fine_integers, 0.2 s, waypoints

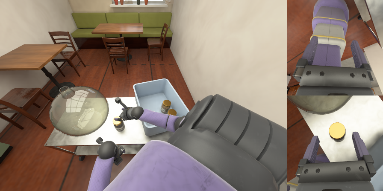R 392 -172 273, 72 23 -65, 30 -95 0, 68. L 226 -20 225, 0 0 -100, 0 -100 0, 68. Camera 77 -58 807, 45 -47 -76, -72 -69 0
39208,-17177,27329,-27156,-4214,-12407,6800,22563,-1977,22527,-31393,-10,40,6800

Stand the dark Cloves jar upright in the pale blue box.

39248,-17206,25327,-27149,-4206,-12416,6800,22521,-1926,20564,-31400,-10,22,6800
